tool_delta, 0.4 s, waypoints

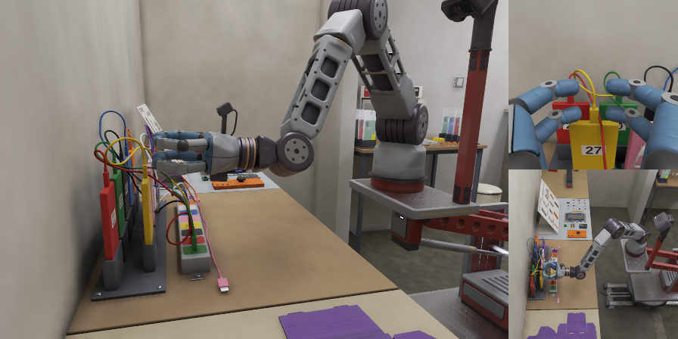R -176 96 610, -97 -8 -24, -24 -3 97, 28, tips 19 -22 130, 18 22 130, -18 22 131, -18 -22 131. Base. Camera 310, 0 21 98, 100 0 0

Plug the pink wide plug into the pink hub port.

R509483425527479445500t500500500i500500500m500500500r500499499
